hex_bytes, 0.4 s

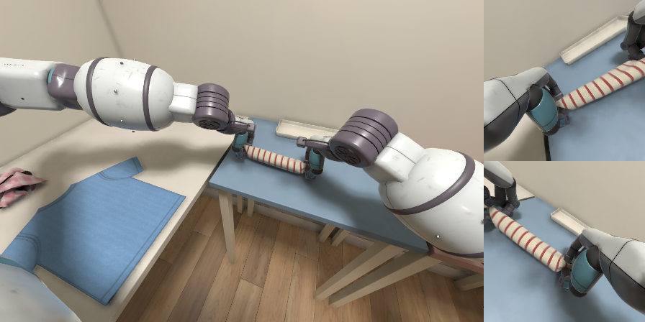R 209 421 393, -9 100 3, 25 -1 97, 0, tips 24 45 133, 28 65 135, 9 56 79. L 11 423 480, 7 100 -3, -40 0 -92, 0, tips 25 -48 132, 28 -68 134, 9 -56 79. Base. Camera 443, 0 69 72, 100 0 0

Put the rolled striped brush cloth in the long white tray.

82C852588800800800FFF8008008008008008008008008008397D85857F080F7FDFFF800800800800800800800800800800800800
